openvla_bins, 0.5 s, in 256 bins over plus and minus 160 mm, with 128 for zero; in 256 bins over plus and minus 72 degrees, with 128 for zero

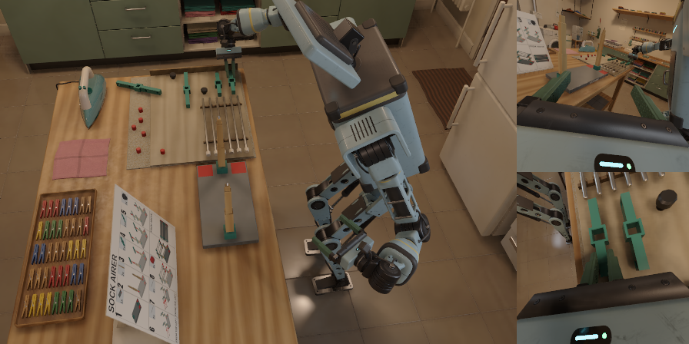R -124 -436 2160, 8 98 16, -99 10 -11, 16. L 214 173 1439, -66 -57 49, 75 -49 44, 110. Base. Camera 1384, 2 -65 -76

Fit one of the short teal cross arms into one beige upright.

131 121 42 128 135 136 0 128 128 128 128 128 128 255 128 128 128
